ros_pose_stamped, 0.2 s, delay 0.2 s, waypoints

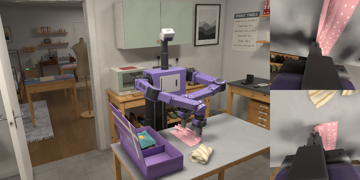R 488 -3 56, 0 0 -100, 3 -100 0, 8. L 321 -5 57, 0 0 -100, 6 -100 0, 2. Base. Camera 1524 -966 786, -87 40 -27, 43 90 -5
right_pose: {position: {x: 0.4881, y: -0.0032, z: 0.0561}, orientation: {x: -1.000, y: -0.015, z: -0.002, w: 0.002}}
right_gripper: {position: 0.0083}
left_pose: {position: {x: 0.3208, y: -0.0050, z: 0.0566}, orientation: {x: 1.000, y: 0.031, z: 0.000, w: 0.002}}
left_gripper: {position: 0.0019}
base: {forward: 0.0000, left: 0.0000, turn_left: 0.000}

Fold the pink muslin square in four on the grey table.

right_pose: {position: {x: 0.4838, y: -0.0122, z: 0.0961}, orientation: {x: -1.000, y: -0.015, z: -0.001, w: 0.002}}
right_gripper: {position: 0.0051}
left_pose: {position: {x: 0.3165, y: -0.0140, z: 0.0966}, orientation: {x: 1.000, y: 0.030, z: -0.002, w: -0.001}}
left_gripper: {position: 0.0000}
base: {forward: 0.0000, left: 0.0000, turn_left: -0.001}
